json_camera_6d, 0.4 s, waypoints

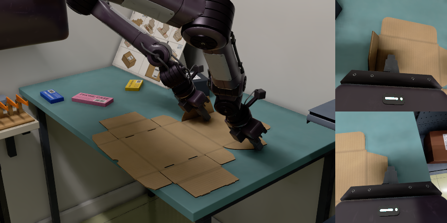R 265 100 1309, 50 62 61, 55 31 -77, 0. L 129 17 1497, 54 63 56, 56 22 -80, 0. Base. Camera 635, -2 -92 -40
{"right": {"position": [0.265, 0.100, 1.309], "rotation": [0.669, -0.721, 0.183, 0.551, 0.315, -0.773], "gripper": 0.000}, "left": {"position": [0.129, 0.017, 1.497], "rotation": [0.627, -0.744, 0.230, 0.560, 0.225, -0.797], "gripper": 0.000}, "base": [0.000, 0.000, 0.000]}

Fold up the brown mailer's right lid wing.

{"right": {"position": [0.259, 0.073, 1.307], "rotation": [0.670, -0.719, 0.184, 0.553, 0.319, -0.770], "gripper": 0.000}, "left": {"position": [0.129, 0.025, 1.500], "rotation": [0.631, -0.739, 0.235, 0.559, 0.223, -0.799], "gripper": 0.001}, "base": [0.000, 0.000, 0.000]}
